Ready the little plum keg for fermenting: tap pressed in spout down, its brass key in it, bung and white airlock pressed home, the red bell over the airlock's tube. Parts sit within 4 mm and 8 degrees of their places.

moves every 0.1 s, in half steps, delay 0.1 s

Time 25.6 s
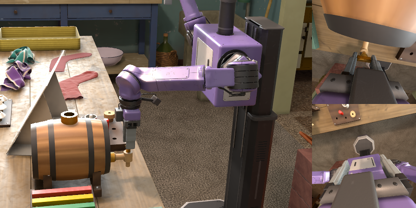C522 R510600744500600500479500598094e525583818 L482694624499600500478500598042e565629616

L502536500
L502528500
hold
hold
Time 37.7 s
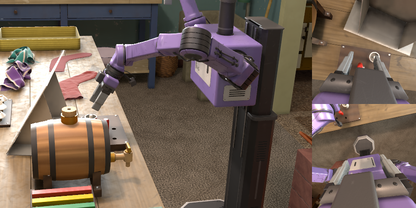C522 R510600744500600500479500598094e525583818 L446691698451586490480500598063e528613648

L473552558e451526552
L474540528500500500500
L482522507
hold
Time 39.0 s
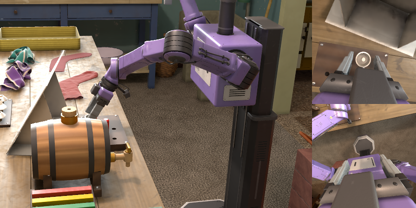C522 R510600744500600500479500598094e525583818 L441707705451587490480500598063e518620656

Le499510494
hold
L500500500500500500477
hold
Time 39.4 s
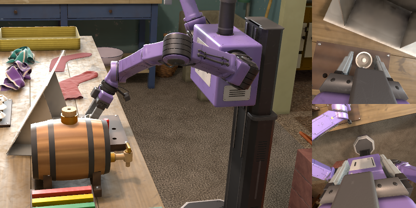C522 R510600744500600500479500598094e525583818 L442708705451586490480500598063e518621656

hold
hold
L500498500
L500488500500500500493
L500472500500500500504
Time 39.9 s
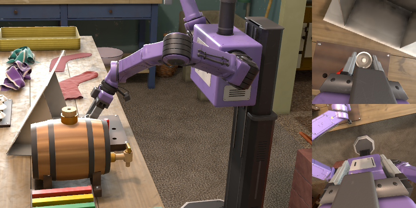C522 R510600744500600500479500598094e525583818 L442708705451586490480500598045e518621656

L500444500
L501418496
L503394486e535460476
L505382473e543460466
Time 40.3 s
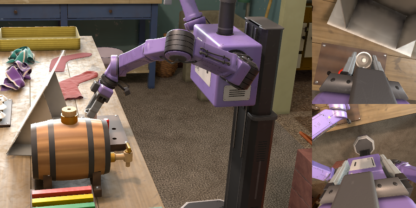C522 R510600744500600500479500598094e525583818 L441700705451586490480500598045e521617655

L509380453e551464455
L512386437e558468450
L514398419e562478443
L516410405e565488437
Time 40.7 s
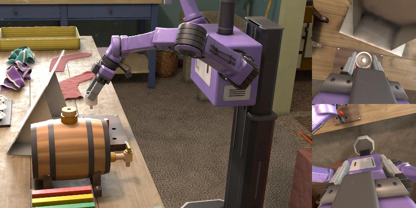C522 R510600744500600500479500598094e525583818 L443680698451586490480500598045e529610648

L518424394e568498434
L518436385e565508435
L511444380e560516440
L503448376e553520449
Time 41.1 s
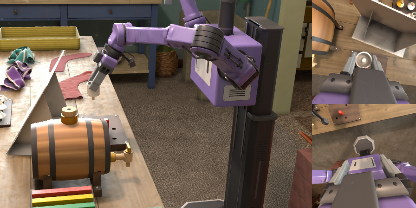C522 R510600744500600500479500598094e525583818 L446665681451586490480500598045e541609637

L493450376e542520459
L487450377e532520470
L481450378e521518477
L476450379e509516485
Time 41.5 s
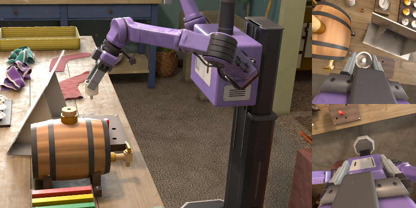C522 R510600744500600500479500598094e525583818 L446656659451587490480500598045e549613629

L470452380
L466452381
L464454381
L461454385
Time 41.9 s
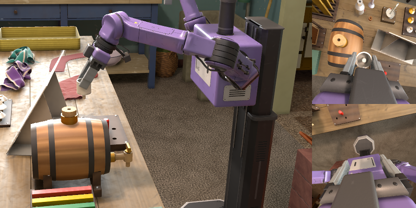C522 R510600744500600500479500598094e525583818 L442648638451587490480500598045e550615628

L464468393
L467484406
L476506434
L485518462e486520499
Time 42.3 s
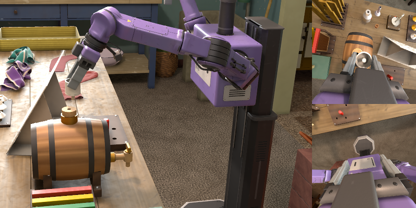C522 R510600744500600500479500598094e525583818 L436642618451587491480500598045e544616631

L494518489
L498510498
hold
hold
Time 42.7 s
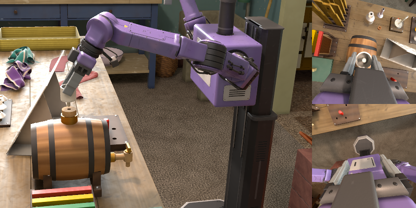C522 R510600744500600500479500598094e525583818 L434644614451587490480500598045e542618630

hold
L502508500
L502514500
L502518500
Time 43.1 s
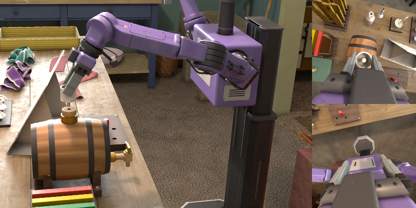C522 R510600744500600500479500598094e525583818 L434645614451587490480500598045e542618630

L502520502
L502524502
L500530502
L500534500
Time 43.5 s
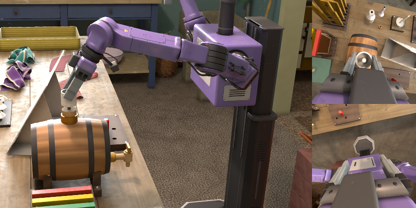C522 R510600744500600500479500598094e525583818 L435649614451587490480500598045e543619629

L498534498
L498530498
L498532498
L496534497
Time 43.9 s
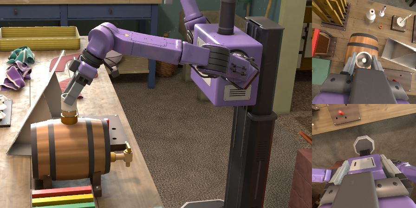C522 R511600745500600500479500598094e525583818 L435652614449585489480500598045e544621628

hold
L496534497503500494500
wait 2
L496526497
L494516497
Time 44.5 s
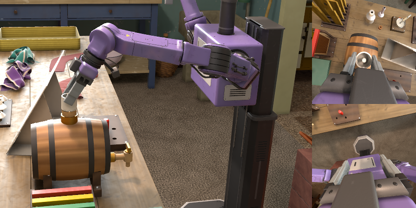C522 R511600745500600500479500598094e525583818 L435652614449585489479500598045e545621627

L494506497
L496500497501500496511
L496498497
hold
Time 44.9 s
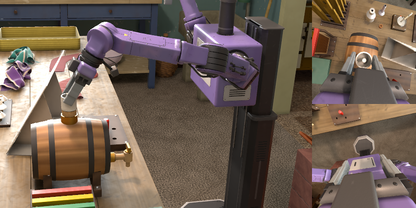C522 R510600744500600500479500598094e525583818 L434652613451587490479500598056e543620629

hold
L502494502
L500484502
L496474499
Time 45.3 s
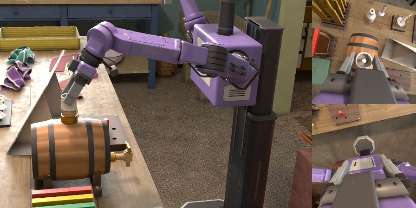C522 R510600744500600500479500598094e525583818 L434651614451586490480500598056e543620629

L494466499
L494466501
L496476501
L498488502
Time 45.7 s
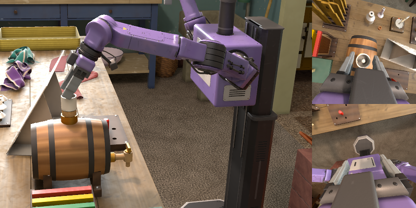C522 R510600744500600500479500598094e525583818 L433645613451586490479500598056e541618631

hold
L500500500500500498470
hold
hold
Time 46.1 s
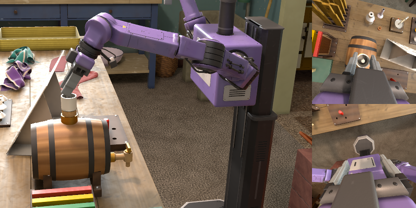C522 R510600744500600500479500598094e525583818 L433645613451587490479500598027e541618632

hold
L500502500
L500508500
L500516498
L500524500e508514489
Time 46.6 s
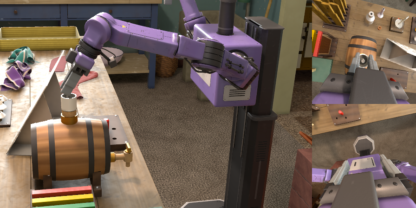C522 R510600744500600500479500598094e525583818 L433645614452587490480500598026e540618632

L500530498
L500536500
L498546498
L496554497
